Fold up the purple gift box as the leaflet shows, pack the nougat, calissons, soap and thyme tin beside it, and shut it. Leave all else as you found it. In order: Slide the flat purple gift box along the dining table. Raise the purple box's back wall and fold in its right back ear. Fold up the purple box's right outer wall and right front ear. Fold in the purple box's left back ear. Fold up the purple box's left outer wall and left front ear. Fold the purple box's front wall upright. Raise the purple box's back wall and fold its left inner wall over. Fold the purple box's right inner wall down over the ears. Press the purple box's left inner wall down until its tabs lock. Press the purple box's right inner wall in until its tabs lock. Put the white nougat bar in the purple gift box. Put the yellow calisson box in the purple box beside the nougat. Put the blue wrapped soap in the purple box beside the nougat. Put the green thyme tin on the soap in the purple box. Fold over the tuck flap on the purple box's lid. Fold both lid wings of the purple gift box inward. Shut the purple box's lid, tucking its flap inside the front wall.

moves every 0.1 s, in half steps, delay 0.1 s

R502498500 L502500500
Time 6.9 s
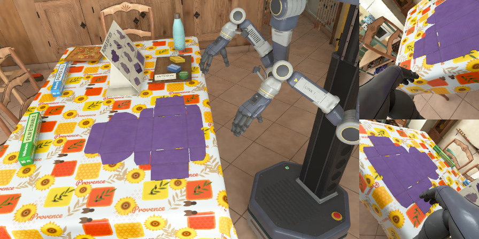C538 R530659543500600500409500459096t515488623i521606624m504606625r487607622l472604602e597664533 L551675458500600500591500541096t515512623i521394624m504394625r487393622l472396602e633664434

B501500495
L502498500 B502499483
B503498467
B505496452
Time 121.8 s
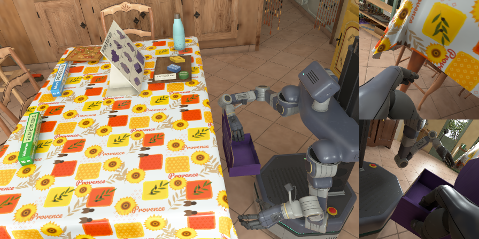C538 R566781554524594475511472405004t516535624i522555625m504553625r487552622l473553609e611758629 L553763426441550563573500568096t515512623i521394624m504394625r488393622l472395602e633806435

R500486500e500488500 L502486500e500486504
R502480500e500482500 L502480500e500480502
R502474500e500476500 L500474498e500474500
R500468500e500470500 L500468498e500468502
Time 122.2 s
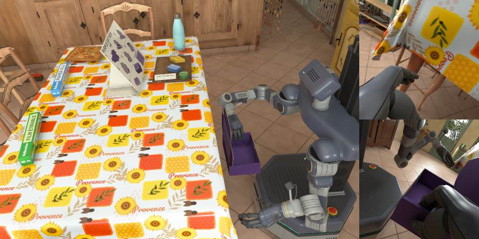C538 R566778554524594475511472405004t516535624i522555625m504553625r487552622l473553609e611754629 L553760426441550563573500568096t515512623i521394624m504394625r488393622l472395602e633802435

R500464500e500464500 L502462500e500462502
R502458500t496524490i498480491l500499500e500460500 L502458500e500460498
R502450500e498458500 L502452500e500456490
R502448500e498456500 L500450500e500456486
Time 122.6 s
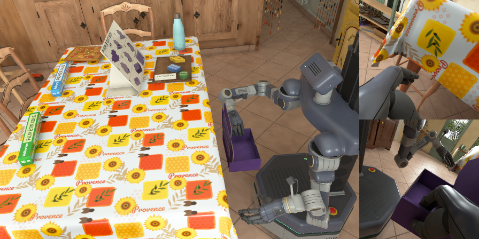C538 R566769554524594475511472405004t515535624i519555625m504553625r487552622l472553609e611745629 L553751426441550563573500568096t515512623i521394624m504394625r488393622l472395602e633793434

R502452500i501481491e498458500 L500454500e500458492
R500458500e498462500 L502458500e500460500
R500462500e500462498 L502460500e500460504
R502458500e500460500 L502458500e500458500
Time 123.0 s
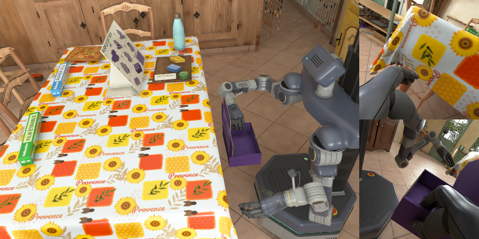C538 R566759554524594475511472405004t515535624i522554625m504553625r487552622l472553609e611735629 L553741426441550563573500568096t515512623i521394624m504394625r488393622l472395602e633783433

R502456500e500460500 L500458498e500458498
R500456500e498460500 L500458498e500458498
R500460500e498460500 L502460500e500460504
R502458500e500460500 L502458500e500460502
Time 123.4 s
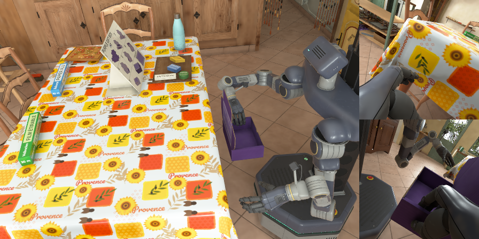C538 R566749554524594475511472405004t515534624i522554625m504553625r487552622l472553609e611726629 L552732426441550563573500568096t515512623i521394624m504394625r488393622l472395602e633774433

R502458500e500460500 L502460500e500460502
R502458500t498524490i497481490m501494497r501497499l499498499e498460500 L502458500e500460498
R502458500e498462500 L502458500e500460500
R500460500e500462500 L500460500e500460504
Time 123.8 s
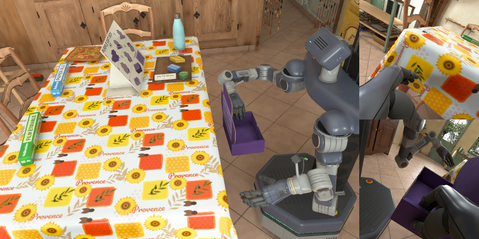C538 R566740554524594475511472405004t515534624i522553625m504553625r488552622l472553609e611717630 L553722426441550563573500568096t515512623i521394624m504394625r488393622l472395602e633765432

R500458498i497482491m500495498l500498500e498460500 L500458500e500460502
R502458498e498460500 L502458500e500460500
R502458500e500460500 L502460498e500460502
R502456500t499526490i499483492l501497499e500460500 L502458498e500458500
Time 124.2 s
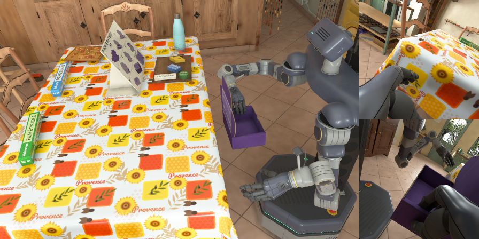C538 R566731554524594475511472405004t515534624i520553625m504552625r488551622l471552609e611708629 L553713426441550563573500568096t515512623i521394624m504394625r488393622l472395602e633756433

R502458500e500460500 L502458500e500458500
R502460500e500460500 L502460500e500460502
R500458500e498460500 L502458500e500460500
R500458500e498460500 L502458500e500460500
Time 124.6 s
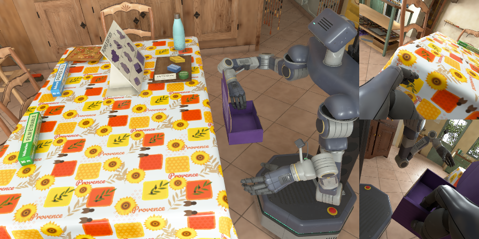C538 R566722554524594475511472405004t515535624i519554625m504553625r488551622l471550609e611699630 L553704426441550563573500568096t515512623i521394624m504394625r488393622l472395602e633746433

R502460500e500462500 L502462500e500460504
R502458500e500462500 L500460500e500460502
R502456500e498460500 L500456500e500458498
R502456498e498458500 L502456498e500458498
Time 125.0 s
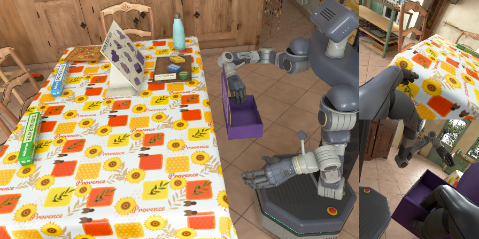C538 R566713554524594475511472405004t515535624i519554625m504553625r488551622l471550609e611690629 L552695426441550563573500568096t515512623i521394624m504394625r488393622l472395602e633737433

R502456498e498458500 L502458498e500460500
R502458500e500460500 L502460500e500460500
R502460500e500462500 L502460500e500460502
R502458500e500460500 L502458500e500460500
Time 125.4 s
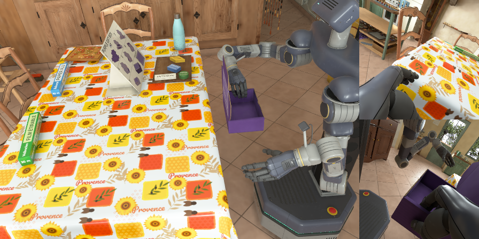C538 R566704554524594475511472405004t515535624i519554625m504553625r488551622l471550609e611680630 L552686426441550563573500568096t515512623i521394624m504394625r488393622l472395602e633728433

R502460500e500462500 L502460500e500460502
R500460500e500462500 L502462500e500462504
R500460500t498524490i500481491l502499500e498462500 L502460500e500460500
R502458500e498462500 L502460500e500460498
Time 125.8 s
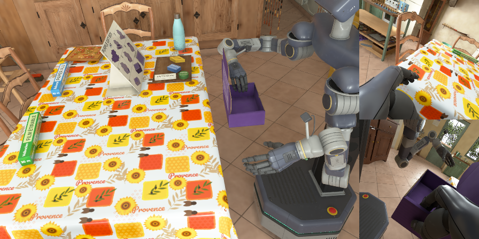C538 R566695554524594475511472405004t515535624i519554625m504553625r488551622l471550609e611671630 L553677426441550563573500568096t515512623i521394624m504394625r488393622l472395602e633719433

R502460500e500462500 L502462498e500462502
R502462500i496481490r500498499e500462500 L502462498e500462502
R502464500e500464498 L502462500e500462504
R502468500e502466498 L502468500e500464514
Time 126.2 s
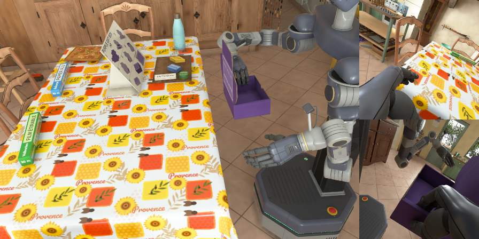C538 R566686554524594475511472405004t516534624i522553625m504552625r488551622l472551610e611663629 L553669426441550563573500568096t515512623i521394624m504394625r488393622l472395602e633711433

R502474498e502470498 L502476500e500470516
R502480498e500480500 L502482500e500480508
R502488500e500490500 L502488500e500488498
L502492500e500494496
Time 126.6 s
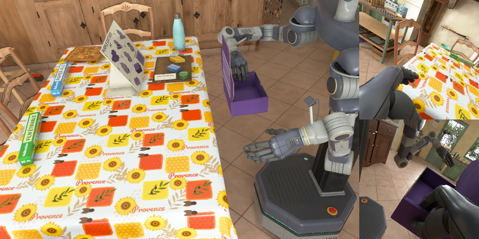C538 R566682554524594475511472405004t515534624i520554625m504552625r488551622l472551610e611658629 L553664426441550563573500568096t515512623i521394624m504394625r488393622l472395602e633706436

R502496500
hold
hold
B502497504
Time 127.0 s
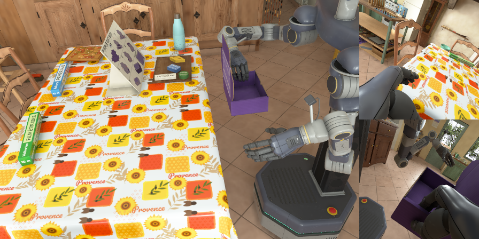C538 R566681554524594475511472405004t515534624i520554625m504552625r488551622l472551610e611658629 L553663426441550563573500568096t515512623i521394624m504394625r488393622l472395602e633706435

B507488516
B514474533
Ri500482491r500499500 B521462549
B525455558
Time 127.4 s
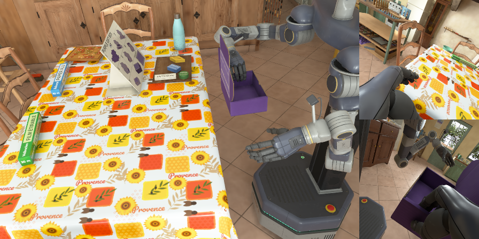C538 R561681554525594477516472405004t515534624i520554625m504552625r488551622l472551610e602658633 L554664425438550561570500572096t515512623i521394624m504394625r488393622l472395602e634706440

B526454560
B524458555
B519467543
B511480527
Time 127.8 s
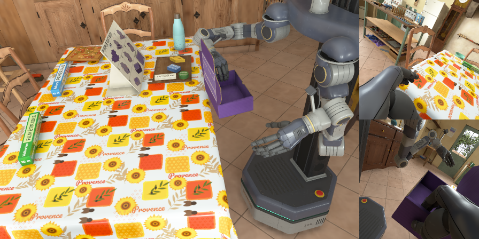C538 R539682558529594481534471410004t514534624i516554625m504553625r487551622l472550609e562658642 L557663431428551547554500584096t515512623i521394624m504394625r488393622l472395602e634706461

Rt500524490r500498499l500499499
L508500494
hold
hold
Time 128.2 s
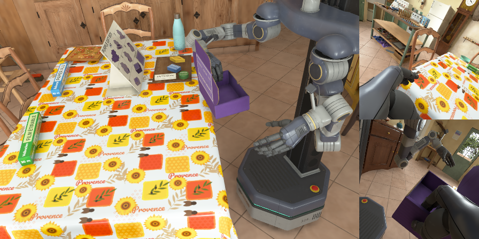C538 R537681557529594482537472411004t514535624i516554625m504553625r487550622l472550609e560658642 L559663430426550545552500586096t515512623i521394624m504394625r488393622l472395602e634706462

hold
Ri503480491l499500500
hold
hold
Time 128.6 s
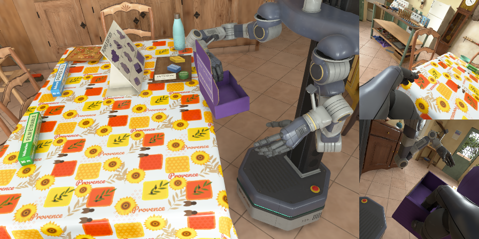C538 R536681558530594482537472411004t515535624i519555625m504553625r487551622l471550609e559658642 L558663431426550545552500585096t515512623i521394624m504394625r488393622l472395602e634706462

R472498460499506502500
R441500421499512504500t499524491i498481491m500496498e433494459
R433502412498514506500e429490451
R437500420498514506500e441492455
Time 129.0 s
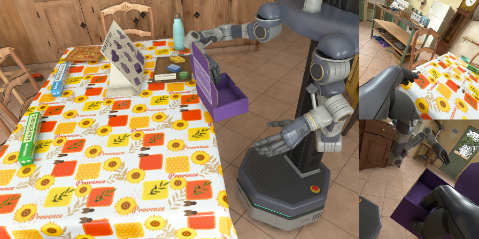C538 R528682547527594481532472410004t516534624i523554625m504552625r487551622l471551609e548657635 L558663430426550545552500585096t515512623i521394624m504394625r488393622l472395602e634706462

R445500429496516505500i496483492l500498500e451496456
R450500437496516505500e460496460
R454502446498514508500t498527489i496484492l501498499e468494467
R458504452498514506500
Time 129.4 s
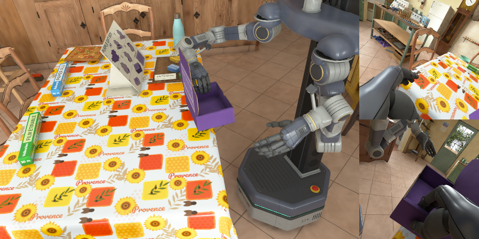C538 R515682531522595477523472407004t516533624i522553625m504552625r487551622l471551610e539655626 L558663430426550545552500585096t515512623i521394624m504394625r488393622l472395602e634706462

R460510459497510503500t498525490l501499499
R464518466497504503500
R470528474
R478532483
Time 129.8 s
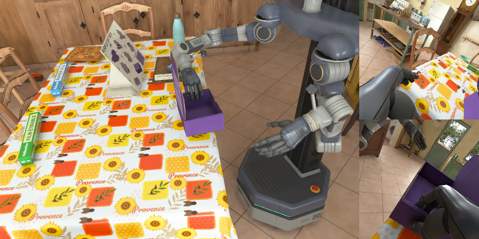C538 R506686522518595475519472406004t516533624i526551625m504552625r487551622l472551609e534657619 L558663430426550545552500585096t515512623i521394624m504394625r488393622l472395602e634706462

R490526493
R499520498e501504498
R502516501i494484492l501497499
R501514502
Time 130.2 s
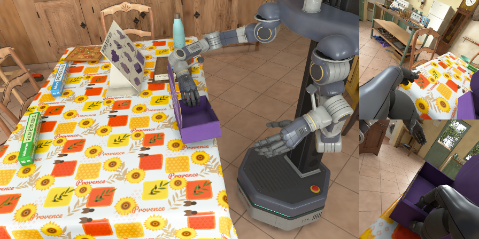C538 R504692520518595475519472406004t516533624i525552625m504552625r487551622l472551609e534659617 L558663430426550545552500585096t515512623i521394624m504394625r488393622l472395602e634706462

R501508502500502500500t498527489
hold
hold
hold
